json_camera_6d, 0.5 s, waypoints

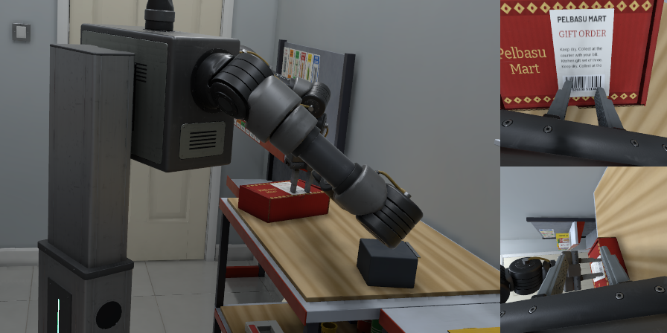R 241 24 1762, 22 4 97, 13 99 -6, 50. L 151 66 1947, -14 92 36, 93 0 37, 36. Base. Camera 599, 8 -97 -23
{"right": {"position": [0.241, 0.024, 1.762], "rotation": [0.967, -0.139, -0.215, 0.128, 0.990, -0.065], "gripper": 0.050}, "left": {"position": [0.151, 0.066, 1.947], "rotation": [-0.339, -0.382, 0.860, 0.931, -0.004, 0.365], "gripper": 0.036}, "base": [0.000, 0.000, 0.000]}

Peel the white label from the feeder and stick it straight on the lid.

{"right": {"position": [0.243, 0.025, 1.763], "rotation": [0.967, -0.139, -0.215, 0.127, 0.990, -0.066], "gripper": 0.050}, "left": {"position": [0.150, 0.071, 1.949], "rotation": [-0.339, -0.382, 0.860, 0.931, -0.006, 0.365], "gripper": 0.036}, "base": [0.000, 0.000, 0.000]}
